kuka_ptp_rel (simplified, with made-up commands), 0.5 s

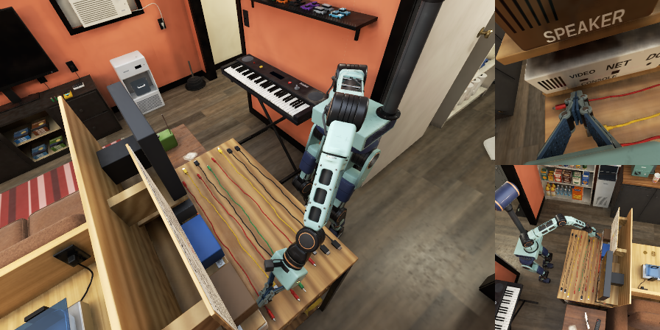R joints -35 69 -5 71 107 -18 -79, 730 312 33, 66 -1 -75, -1 -100 0, 0. Torso joints 429. Base. Camera 800 487 889, -32 -58 -74, -80 59 -11

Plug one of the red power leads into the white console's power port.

PTP_REL {A1 -0.17, A2 1.10, A3 -0.27, A4 -0.82, A5 -0.42, A6 0.18, A7 0.77}
